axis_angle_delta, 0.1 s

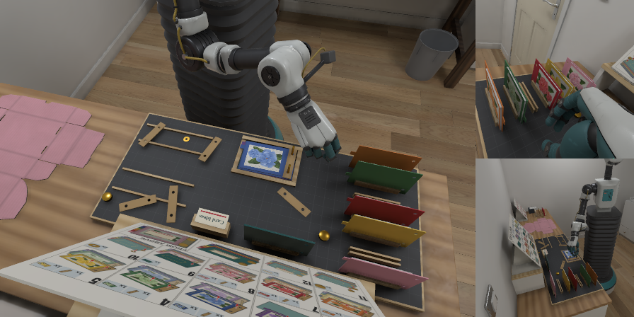R 538 -304 134, 25 21 -95, 86 -49 12, 18, tips 15 30 124, 24 63 126, 6 63 125, -10 40 66, -22 39 60. Base. Camera 621 -739 725, -34 41 -85, 80 60 -3

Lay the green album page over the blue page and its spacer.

position: 1.7 0.6 0.5; rotation: 0.38 -0.24 -0.89 10.1; gripper: 1.8; thumb: 0.0 0.0 -0.1; index: -0.1 0.0 0.0; middle: 0.0 0.1 -0.1; ring: 0.0 0.0 0.0; little: 0.0 0.0 0.0
base: 0.0 0.0 0.0
